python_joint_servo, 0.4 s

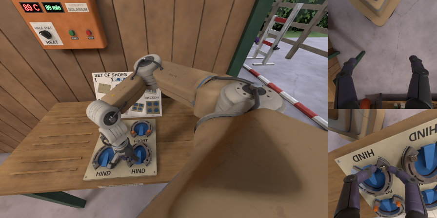R joints 86 20 -107 107 -74 -9 161, 327 -166 56, -1 0 -100, 97 26 -1, 28, tips 0 -22 146, 0 22 147. L joints 100 50 -117 124 -70 -6 111, 307 314 96, 0 0 -100, -63 77 0, 126, tips 0 74 147, 0 -73 147. Torso joints 539. Base. Head -56 44. Camera 65 -67 612, 40 -60 -70, -83 -56 0
right.servo_j([1.508, 0.353, -1.865, 1.869, -1.286, -0.159, 2.813])
right.gripper.move(0.028)
right.move_thumb(0.000, -0.022, 0.146)
right.move_index(0.000, 0.022, 0.147)
left.servo_j([1.750, 0.865, -2.045, 2.162, -1.221, -0.107, 1.941])
left.gripper.move(0.126)
left.move_thumb(0.000, 0.074, 0.147)
left.move_index(0.000, -0.073, 0.147)
torso.move(0.539)
base.move(0.000, 0.000, 0.000)
head.move(-0.982, 0.772)

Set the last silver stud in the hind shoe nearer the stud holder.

right.servo_j([1.609, 0.405, -1.925, 1.979, -1.245, -0.110, 2.852])
right.gripper.move(0.007)
right.move_thumb(0.000, -0.016, 0.144)
right.move_index(0.000, 0.013, 0.145)
left.servo_j([1.745, 0.863, -2.047, 2.160, -1.218, -0.112, 1.939])
torso.move(0.541)
